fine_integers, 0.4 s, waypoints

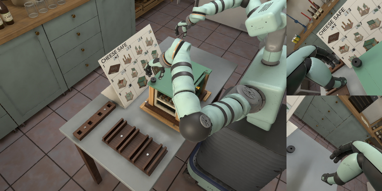R 596 -188 173, -1 -1 -100, 97 -23 -1, 37, tips 12 14 104, 20 64 105, 6 64 105. L 455 299 278, 0 0 -100, -99 -15 0, 34, tips 13 -16 104, 20 -62 105, 6 -63 105. Base. Camera 92 860 917, 40 -52 -76, -80 -60 0
59561,-18782,17271,-24637,-19471,232,3703,1248,1431,10447,1985,6397,10546,562,6391,10496,45526,29856,27794,-23826,20441,53,3393,1302,-1604,10442,2018,-6228,10495,574,-6285,10548,0,0,0

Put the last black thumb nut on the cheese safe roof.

65714,-9866,4783,-22337,-22059,128,3697,1253,1437,10447,1983,6398,10544,560,6391,10493,45543,29918,27765,-23828,20446,61,3444,1308,-1611,10443,2021,-6232,10492,575,-6346,10552,10,-7,0
